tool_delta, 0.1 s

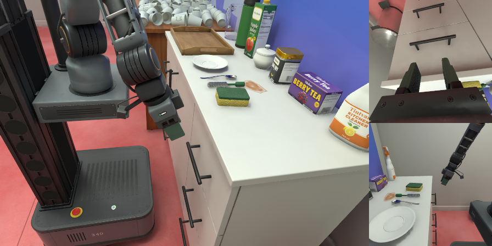R -3 355 451, 42 91 8, -19 0 98, 45. Camera 1158, 4 60 80, 100 -7 0

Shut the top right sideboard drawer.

R508500461500514500525
